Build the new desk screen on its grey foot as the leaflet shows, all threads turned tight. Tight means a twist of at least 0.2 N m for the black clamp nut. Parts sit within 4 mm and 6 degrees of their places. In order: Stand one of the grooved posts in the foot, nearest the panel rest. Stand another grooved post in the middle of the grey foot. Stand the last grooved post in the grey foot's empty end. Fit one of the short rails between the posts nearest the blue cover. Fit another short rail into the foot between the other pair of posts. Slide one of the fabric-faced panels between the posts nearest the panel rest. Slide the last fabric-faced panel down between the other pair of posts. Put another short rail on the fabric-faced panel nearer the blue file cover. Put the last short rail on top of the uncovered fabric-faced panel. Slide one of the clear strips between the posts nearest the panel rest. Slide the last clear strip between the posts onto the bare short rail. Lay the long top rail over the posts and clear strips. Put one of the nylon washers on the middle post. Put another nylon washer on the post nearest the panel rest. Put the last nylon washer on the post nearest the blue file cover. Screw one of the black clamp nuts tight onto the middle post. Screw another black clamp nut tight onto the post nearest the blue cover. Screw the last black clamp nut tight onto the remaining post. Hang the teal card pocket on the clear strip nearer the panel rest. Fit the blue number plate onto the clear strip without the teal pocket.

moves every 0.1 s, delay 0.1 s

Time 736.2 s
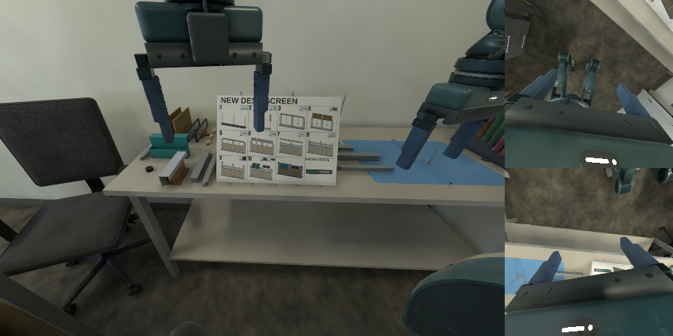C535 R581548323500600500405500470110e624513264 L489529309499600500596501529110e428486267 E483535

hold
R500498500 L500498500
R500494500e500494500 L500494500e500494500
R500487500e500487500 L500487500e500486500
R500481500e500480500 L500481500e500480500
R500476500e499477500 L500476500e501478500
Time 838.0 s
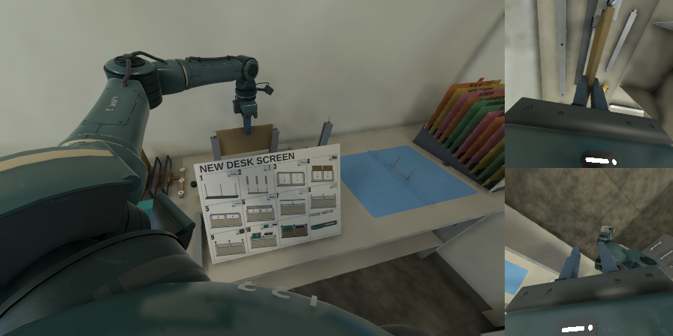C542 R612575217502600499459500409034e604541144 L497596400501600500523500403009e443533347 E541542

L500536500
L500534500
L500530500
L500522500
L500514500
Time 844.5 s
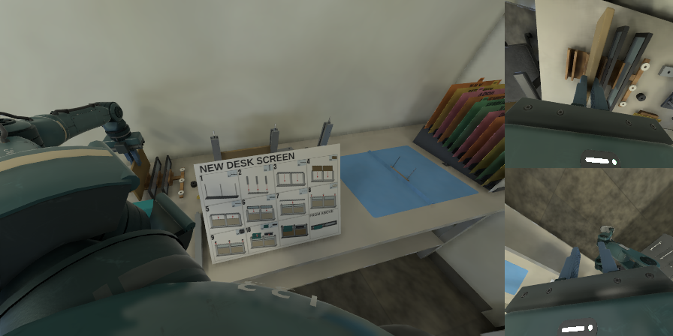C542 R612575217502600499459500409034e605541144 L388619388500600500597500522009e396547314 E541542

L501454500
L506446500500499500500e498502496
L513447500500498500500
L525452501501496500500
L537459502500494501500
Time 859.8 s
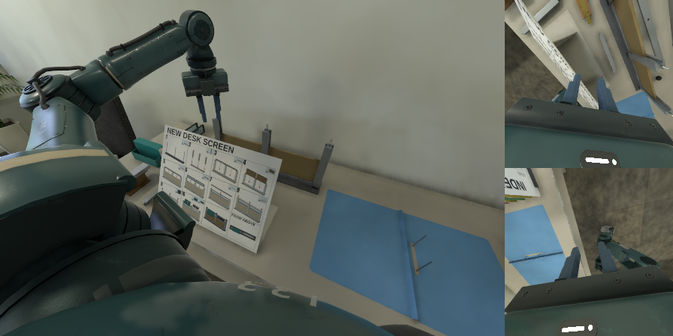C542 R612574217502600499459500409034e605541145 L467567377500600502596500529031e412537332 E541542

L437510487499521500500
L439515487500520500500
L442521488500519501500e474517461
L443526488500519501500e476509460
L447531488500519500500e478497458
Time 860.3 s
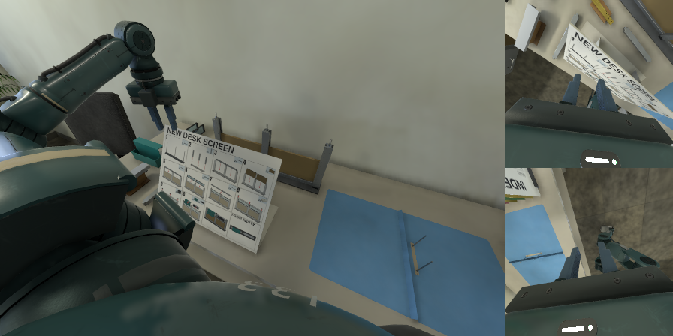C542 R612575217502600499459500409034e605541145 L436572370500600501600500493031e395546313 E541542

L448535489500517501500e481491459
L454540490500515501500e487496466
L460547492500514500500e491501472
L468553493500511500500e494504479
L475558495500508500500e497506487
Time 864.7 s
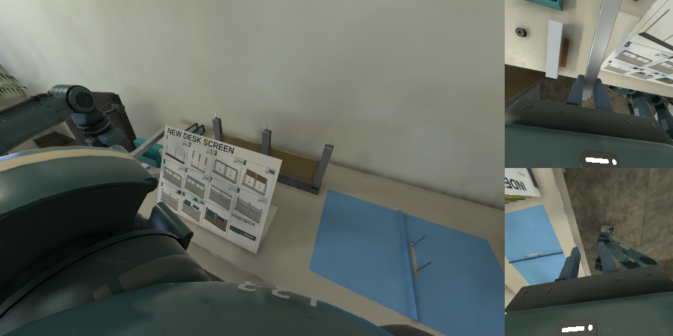C542 R612575217502600499459500409034e605541144 L401594365507599515589500455019e384546283 E541542

L516440513507507499500
L528448520507510500500
L538456526508513501500
L547468530508516502500
L553479531507518503500e514497542
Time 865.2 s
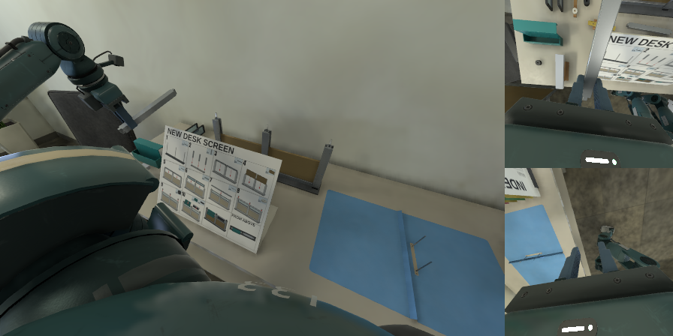C542 R612575217502600499459500409034e604541144 L414567374511596526580507441019e386543292 E541542

L557488528505520503500
L560492524502521502500
L562495519500522502500
L563498515498523503500
L564500512497524504500
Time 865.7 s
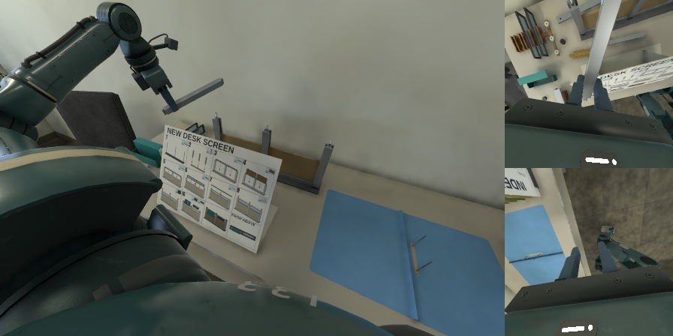C542 R612575217502600499459500409034e605541145 L445561387516595525553513416019e396540314 E541542

L563501509497524505500
L563502506497524506500
L564503505496524507500e548496537
L563504504495524508500e554494535
L562504504496524508500e556492530
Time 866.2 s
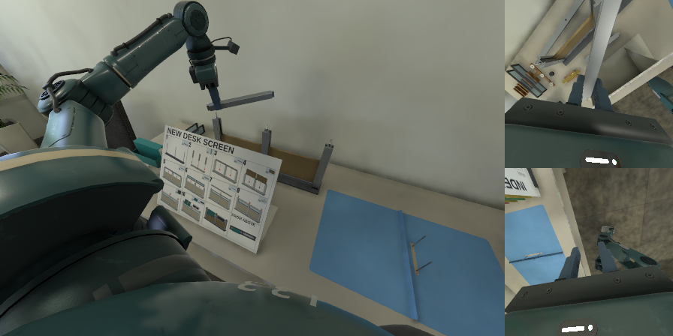C542 R612575217502600499459500409034e605541144 L478563391513598511511510401019e417539336 E541542

L562505503497524509500e561494526
L562506504498523509500e563494520
L561511505498522509500
L558517508499521508500
L548526511500516506500
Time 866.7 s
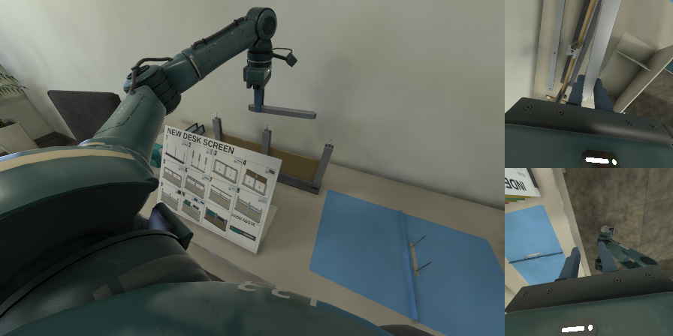C542 R612575217502600499459500409034e604541144 L509567393499600502469502405019e449536348 E541542

L537535513500511504500
L522535512501506502500
L512529510
L506523508
L504517506
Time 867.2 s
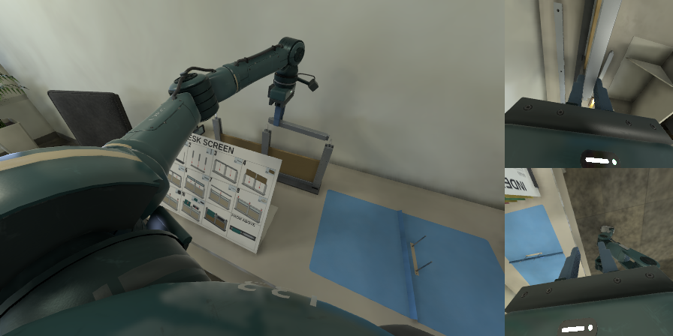C542 R612575217502600499459500409034e605541144 L524582398494600503455500411019e470540349 E541542

L502510503
hold
L500500500
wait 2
L500501500
L499503500499500499500
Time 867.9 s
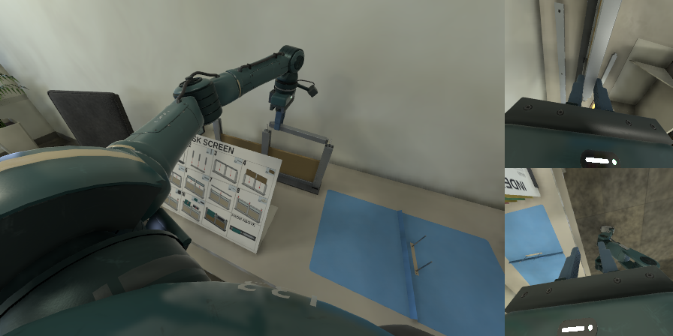C542 R612575217502600499459500409034e604541144 L525586399494600503455500411019e472542349 E541542

L499505501
L499506501
L500506500
L501505499
L502505499
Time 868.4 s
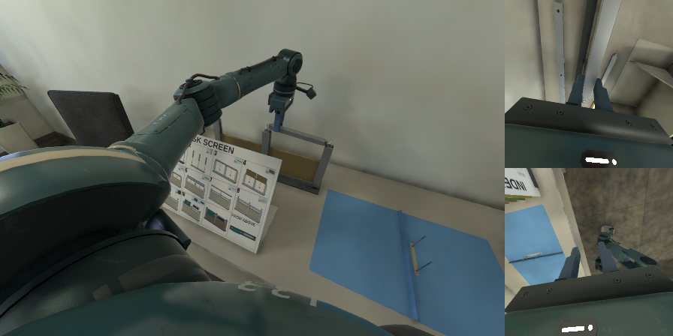C542 R612575217502600499459500409034e604541144 L525588400495600503455500411019e471543349 E541542

L502504499
L502505499499500499500
L501505499499500498500
L500506500499500498500
L500506500499500498500
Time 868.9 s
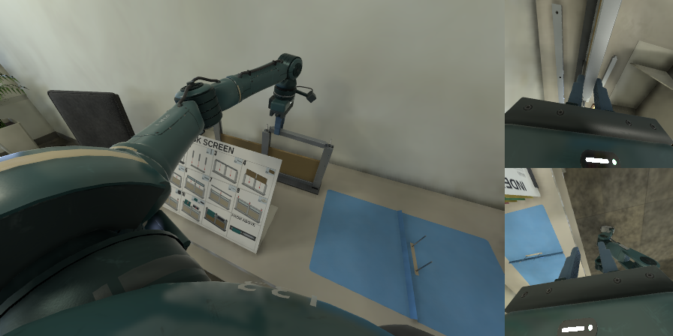C542 R612575217502600499459500409034e604541144 L525591399497600502455500411019e471545349 E541542

L500504500
hold
hold
L500505500499500498500
L499512501499500497500
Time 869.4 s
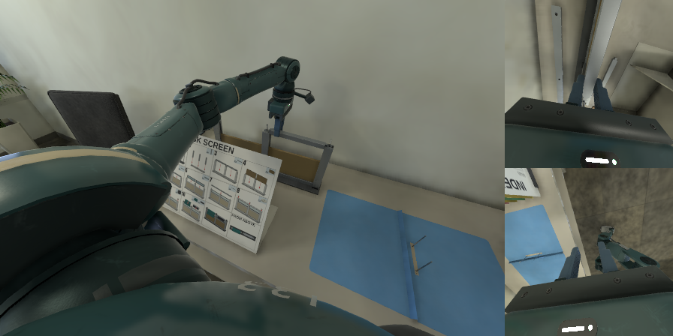C542 R612575217502600499459500409034e604541144 L525593399498600501455500411019e471545349 E541542

L499518501499500498500
L500521500499500499500e499506500
L501522500
L500522500500500499500
L500517500
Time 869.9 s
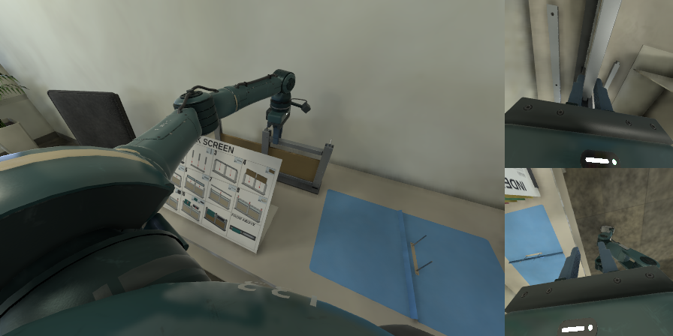C542 R612575217502600499459500409034e604541145 L525602399501600499455500411019e469548349 E541542

L499511500
L500508500
L500507500
L500504500
hold
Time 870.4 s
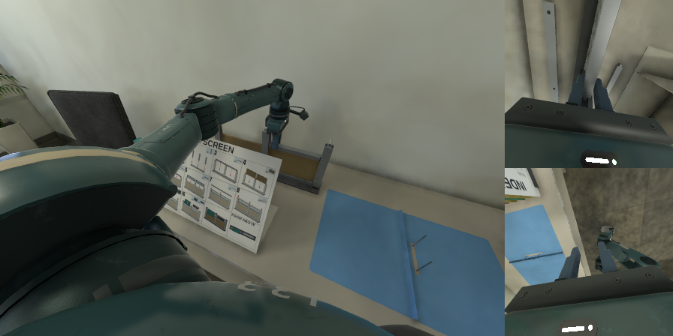C542 R612574217502600499459500409034e605541144 L525608399501600499455500411019e469552348 E541542

hold
L500500500500500500515
hold
hold
hold
hold
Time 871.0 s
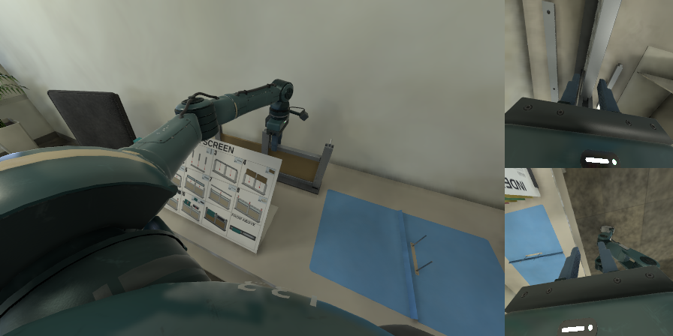C542 R612575217502600499459500409034e605541145 L525608399501600499455500411034e469552348 E541542

hold
L500492500
L500482500
L500467500
L499457500
L497448500500499500500
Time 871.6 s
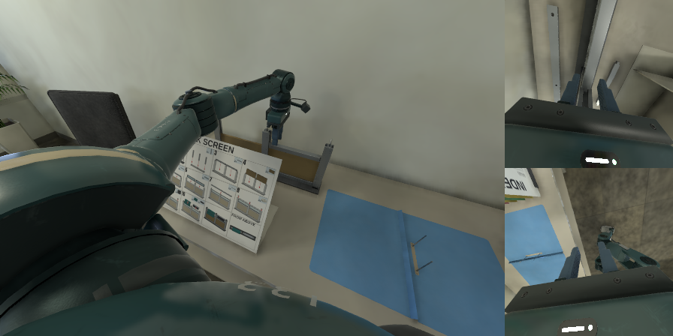C542 R612575217502600499459500409034e605541144 L525599399501600499455500411034e469549349 E541542

L493443498500498500500
L485444494500495500500e486475501
L476450489500492500500e474477501
L464469483499487500500e457491499
L455493478499484501500
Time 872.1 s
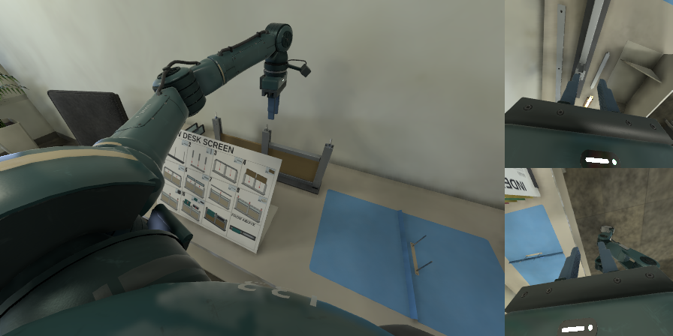C542 R612575217502600499459500409034e604541145 L515571395502600500466501406034e458537349 E541542

L451516478499483501500
L456530479500484500500
L463537482500486500500
L470535485499489500500
L479526490499493500500
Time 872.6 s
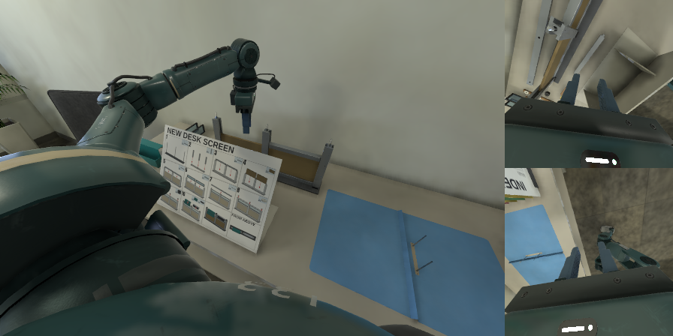C542 R612574217502600499459500409034e605541145 L495582386501600501490501400034e435543345 E541542

L487517494499496500500
L494509497
L498504499500499500500
hold
hold
